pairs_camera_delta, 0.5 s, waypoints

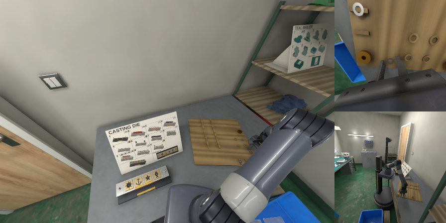R 588 276 775, 0 70 71, -36 -66 66, 32. Base. Head 9 45. Camera 765, 0 -71 -71

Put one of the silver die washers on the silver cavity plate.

position x=-1 y=+1 z=+1 rotation rx=-0.2 ry=+0.0 rz=-0.1 grip=-6 | base forward=+0 left=+0 turn_left=+0.0
